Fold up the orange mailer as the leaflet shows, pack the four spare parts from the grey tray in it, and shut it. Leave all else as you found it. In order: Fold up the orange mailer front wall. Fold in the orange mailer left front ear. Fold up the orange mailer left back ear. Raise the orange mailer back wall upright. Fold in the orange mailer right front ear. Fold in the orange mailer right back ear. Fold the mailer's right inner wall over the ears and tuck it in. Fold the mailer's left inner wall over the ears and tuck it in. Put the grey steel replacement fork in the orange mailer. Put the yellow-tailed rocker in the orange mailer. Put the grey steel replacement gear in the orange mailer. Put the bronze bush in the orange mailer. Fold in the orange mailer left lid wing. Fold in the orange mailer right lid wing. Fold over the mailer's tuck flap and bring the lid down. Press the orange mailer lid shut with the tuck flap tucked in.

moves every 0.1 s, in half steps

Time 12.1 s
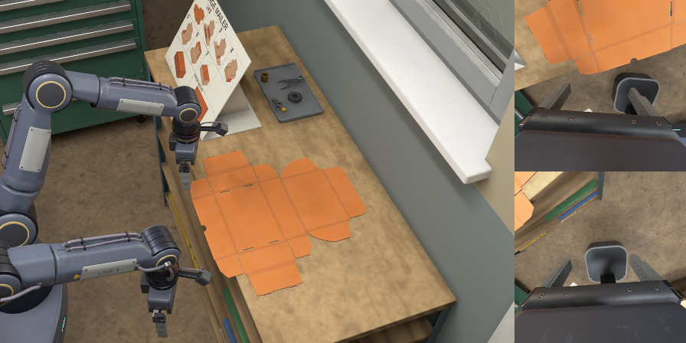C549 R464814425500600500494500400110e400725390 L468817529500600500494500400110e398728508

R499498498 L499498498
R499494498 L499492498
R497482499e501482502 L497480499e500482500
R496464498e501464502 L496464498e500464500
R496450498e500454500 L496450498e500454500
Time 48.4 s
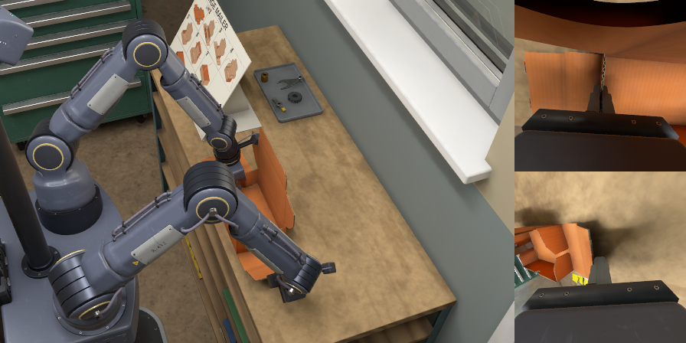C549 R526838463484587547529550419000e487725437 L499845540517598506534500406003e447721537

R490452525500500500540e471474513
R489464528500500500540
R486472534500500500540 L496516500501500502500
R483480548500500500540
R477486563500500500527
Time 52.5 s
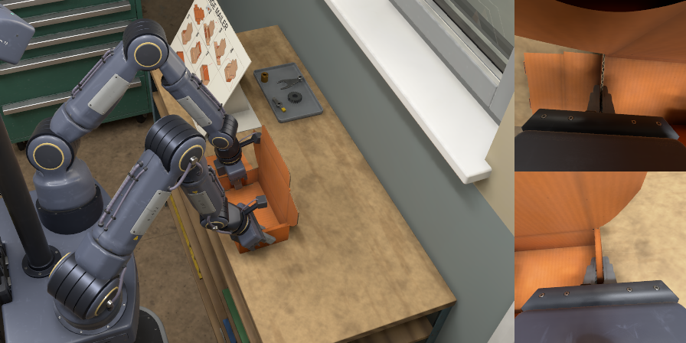C549 R523840494561576523536500407009e471722461 L500845541517598506535500406003e448721537

R498498497500500500500
hold
R505504504
R511510507
R510516505
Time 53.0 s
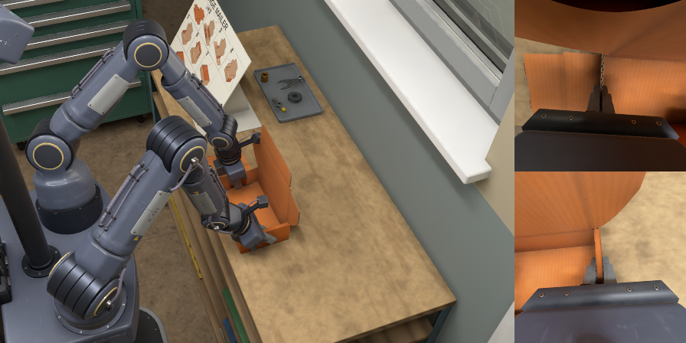C549 R523841494560576524537500407010e471722461 L500845541516598507535500406003e448721537

R507520503
R503524501498502501500
R500524500
R500528500
R500532500
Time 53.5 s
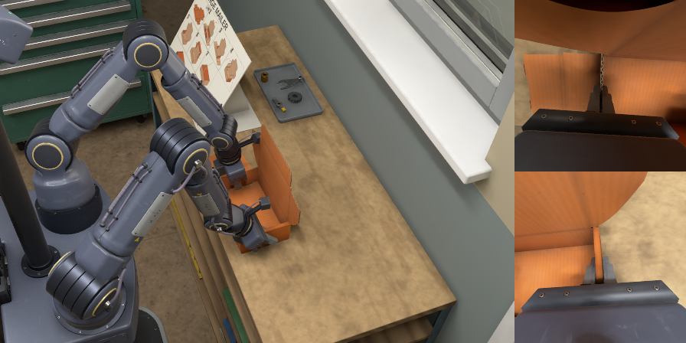C549 R524843494559577524537501407010e473724461 L500845541517598507535500406003e448721537

hold
R503528501
hold
hold
hold
R503522501503502493490 L500500496500502500526
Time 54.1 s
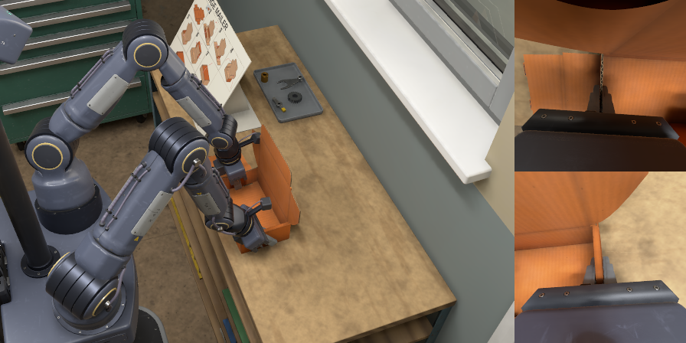C549 R524844494558578523537500407010e473724462 L500845541517598507535500406003e448722537

hold
hold
hold
hold
hold
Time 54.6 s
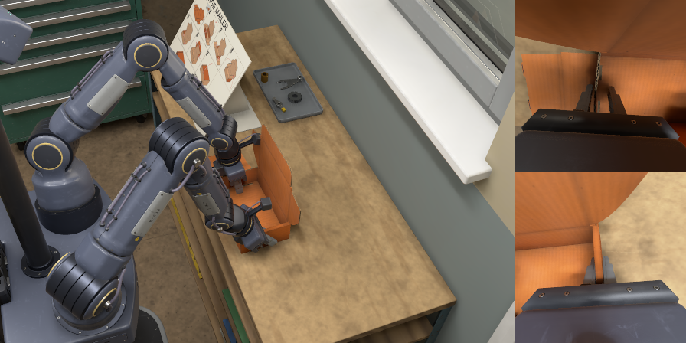C549 R524844494558578523537500407009e473724462 L500845540517598506535500406029e448722537

L501490502
L500470500
L500444500
L500422500
R504518500 L499418503
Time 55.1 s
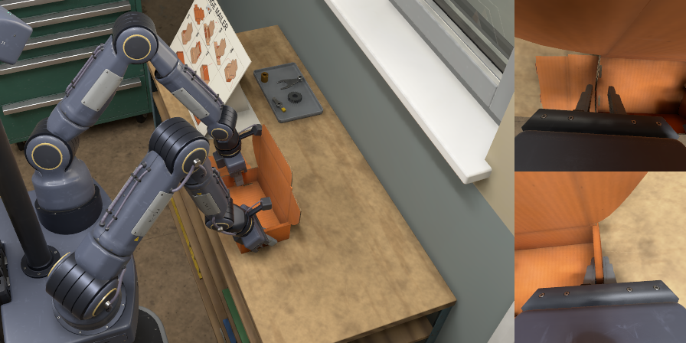C549 R524844494558578523537500407009e473724462 L500835540517598507535500406029e441716537

R504506500 L497428507
R505492497 L491454512494500501472
R505476485 L482482520479502501500
R503468463503502498500 L473504528468504498500
R507474430 L468510531463504497500
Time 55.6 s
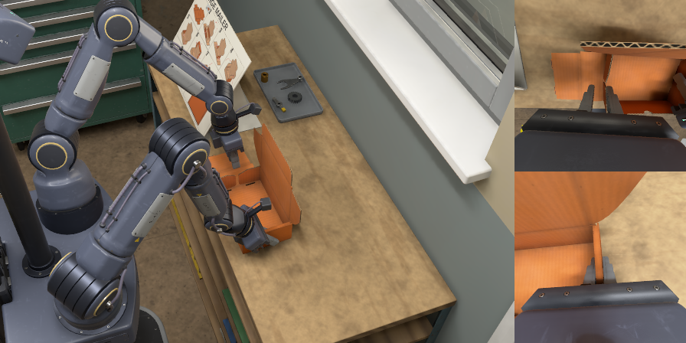C549 R525840491560576524536501407009e473721458 L497825545516598494533488406015e430713548

R511490407503502501500 L472516527461504498500
R513496398504502502500 L479526520462504500500
R512496404504502502500 L486538511462504500500
R510496417503502501500 L491544501464504499500
R507498439503502501500 L494552494468502498500
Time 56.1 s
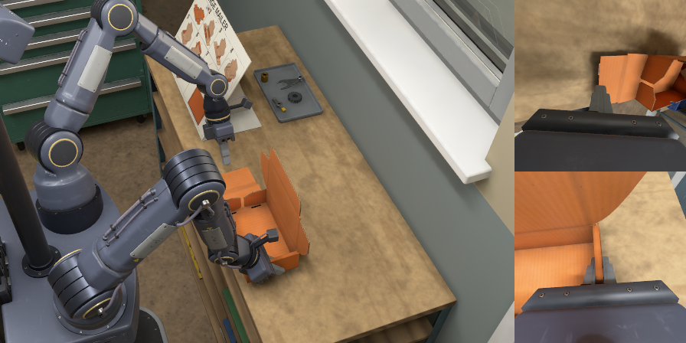C549 R528838467560576525534504406009e482718434 L492833549517590460530457415000e426725569

R504500472 L501564486483502499500
R499500491 L506566475495500499500
L513540459
R497504499 L514514454
R498516497496500498500 L509498469
